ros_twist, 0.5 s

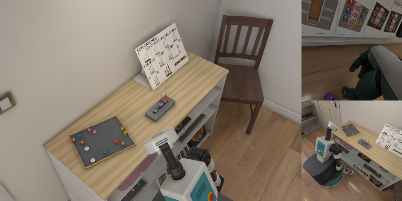R 264 -359 78, 13 4 -99, 67 -74 6, 20, tips 15 22 124, 15 71 126, 7 43 74, -9 40 66, -21 39 60. Base. Camera -83 588 2063, 39 -58 -72, -83 -56 0

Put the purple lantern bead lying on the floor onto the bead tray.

twist: {linear: {x: -0.018, y: 0.026, z: -0.021}, angular: {x: 0.01, y: 0.30, z: -0.08}}
gripper: {position: 0.020}
thumb: {thumb_x: 0.000, thumb_y: 0.000, thumb_z: 0.000}
index: {index_x: 0.000, index_y: 0.000, index_z: 0.000}
middle: {middle_x: 0.000, middle_y: 0.000, middle_z: 0.000}
ring: {ring_x: 0.000, ring_y: 0.000, ring_z: 0.000}
little: {little_x: 0.000, little_y: 0.000, little_z: 0.000}
cmd_vel: {linear: {x: 0.000, y: 0.000}, angular: {z: 0.000}}
